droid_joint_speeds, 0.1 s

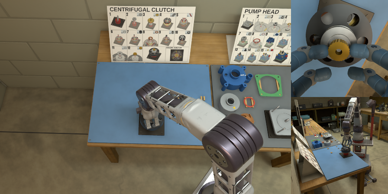R joints 11 16 118 0 45 -160, 754 -82 109, 2 0 -100, -85 52 -1, 25, tips 18 -21 131, 18 20 131, -18 19 131, -18 -20 130. Torso joints 346. Base. Camera 518 217 1199, 26 -31 -92, -77 -64 0

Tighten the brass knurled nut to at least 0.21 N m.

[0.01, 0.00, -0.01, 0.04, 0.01, -0.05, 0.79, 0.000, -0.009, 0.001, 0.000, 0.015, -0.003, 0.000, -0.010, 0.000, 0.000, 0.015, 0.000, 0.000, 0.000, 0.000, 0.00]
